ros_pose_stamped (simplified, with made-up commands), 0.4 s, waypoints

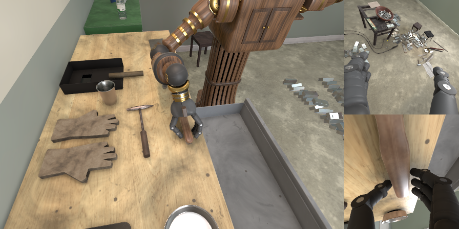R 579 -464 179, 41 14 -90, 0 99 16, 38, tips 0 -29 144, 23 26 146, 0 27 146, -23 28 146. L 452 628 584, 54 56 -63, 79 -60 15, 126, tips 0 76 145, 23 -74 147, 0 -74 147, -23 -74 147. Camera 959 -592 745, -65 11 -76, 16 99 1
right_pose: {position: {x: 0.5794, y: -0.4639, z: 0.1792}, orientation: {x: 0.016, y: 0.974, z: 0.078, w: 0.211}}
right_gripper: {position: 0.0378}
right_thumb: {thumb_x: 0.0000, thumb_y: -0.0286, thumb_z: 0.1444}
right_index: {index_x: 0.0230, index_y: 0.0257, index_z: 0.1463}
right_middle: {middle_x: 0.0000, middle_y: 0.0269, middle_z: 0.1464}
right_ring: {ring_x: -0.0230, ring_y: 0.0278, ring_z: 0.1462}
left_pose: {position: {x: 0.4524, y: 0.6279, z: 0.5841}, orientation: {x: -0.794, y: -0.429, z: -0.411, w: 0.129}}
left_gripper: {position: 0.1261}
left_thumb: {thumb_x: 0.0000, thumb_y: 0.0757, thumb_z: 0.1449}
left_index: {index_x: 0.0230, index_y: -0.0741, index_z: 0.1465}
left_middle: {middle_x: 0.0000, middle_y: -0.0741, middle_z: 0.1465}
left_ring: {ring_x: -0.0230, ring_y: -0.0741, ring_z: 0.1465}

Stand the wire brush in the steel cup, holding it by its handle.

right_pose: {position: {x: 0.5788, y: -0.4642, z: 0.1814}, orientation: {x: 0.016, y: 0.975, z: 0.077, w: 0.208}}
right_gripper: {position: 0.0412}
right_thumb: {thumb_x: 0.0000, thumb_y: -0.0318, thumb_z: 0.1444}
right_index: {index_x: 0.0230, index_y: 0.0301, index_z: 0.1463}
right_middle: {middle_x: 0.0000, middle_y: 0.0302, middle_z: 0.1464}
right_ring: {ring_x: -0.0230, ring_y: 0.0304, ring_z: 0.1461}
left_pose: {position: {x: 0.4527, y: 0.6279, z: 0.5843}, orientation: {x: -0.794, y: -0.429, z: -0.411, w: 0.129}}
